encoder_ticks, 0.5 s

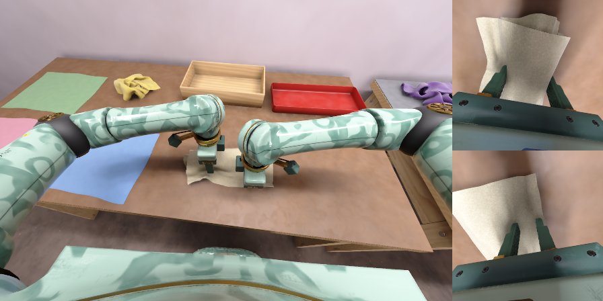R joints 86 24 -97 121 99 -105 43, 373 -54 19, 9 0 -100, -100 -1 -9, 30. L joints 75 25 -81 109 106 -117 34, 425 69 17, 0 1 -100, 100 6 0, 64. Torso joints 261. Base. Camera 168 4 481, 54 3 -84, 6 -100 0
3021,2317,941,3430,3177,848,2532,30,2899,2335,1123,3290,3256,717,2429,64,261,0,0,2048

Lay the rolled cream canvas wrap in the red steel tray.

3084,2324,990,3401,3299,824,2481,92,2899,2335,1123,3291,3254,717,2429,61,260,0,0,2048
